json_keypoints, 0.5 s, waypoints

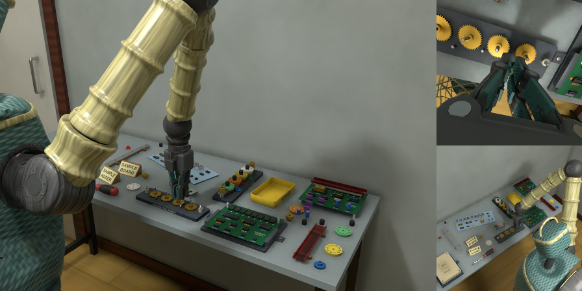R 500 -260 76, 0 1 -100, -11 -99 -1, 7. Base. Camera -483 -908 715, 82 43 -38, 46 -89 0
{"arm": {"points": [499.7, -260.4, 196.5, 501.7, -246.3, 76.6, 498.7, -272.8, 76.4]}, "base": [0.0, 0.0, 0.000]}

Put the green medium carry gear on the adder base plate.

{"arm": {"points": [500.3, -260.9, 185.7, 502.1, -249.8, 65.8, 499.7, -270.2, 65.6]}, "base": [0.2, 0.0, 0.000]}
